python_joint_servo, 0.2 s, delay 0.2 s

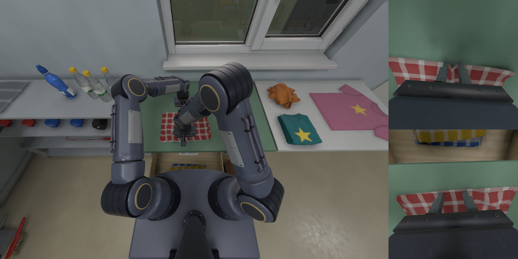R joints -47 58 -13 106 -13 28 47, 375 49 783, 5 0 -100, -7 100 0, 44. L joints -4 69 17 64 -40 62 -141, 585 66 774, -5 0 -100, 8 -100 0, 23. Torso joints 484. Base. Head 0 60. Camera 39 1 1481, 50 0 -87, 0 -100 0
right.servo_j([-0.824, 1.008, -0.231, 1.847, -0.230, 0.492, 0.814])
right.gripper.move(0.044)
left.servo_j([-0.061, 1.206, 0.290, 1.116, -0.698, 1.075, -2.455])
left.gripper.move(0.023)
torso.move(0.484)
base.move(0.000, 0.000, 0.000)
head.move(0.000, 1.050)

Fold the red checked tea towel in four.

right.servo_j([-0.824, 1.008, -0.231, 1.846, -0.229, 0.493, 0.814])
left.servo_j([-0.059, 1.209, 0.290, 1.119, -0.700, 1.070, -2.458])
left.gripper.move(0.018)
